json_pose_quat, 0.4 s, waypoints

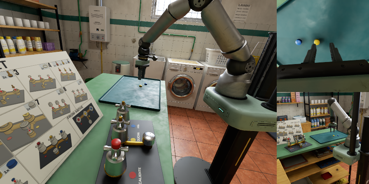R 521 -210 953, 0 0 -100, 54 84 0, 35. Base. Camera 578 654 1210, -5 -92 -39, -100 2 8
{"arm": {"position": [0.521, -0.210, 0.953], "rotation": [0.000, -0.283, -0.959, -0.002], "gripper": 0.035}, "base": [0.000, 0.000, 0.000]}

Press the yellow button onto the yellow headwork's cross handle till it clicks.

{"arm": {"position": [0.518, -0.236, 0.938], "rotation": [-0.002, -0.283, -0.959, -0.001]}}
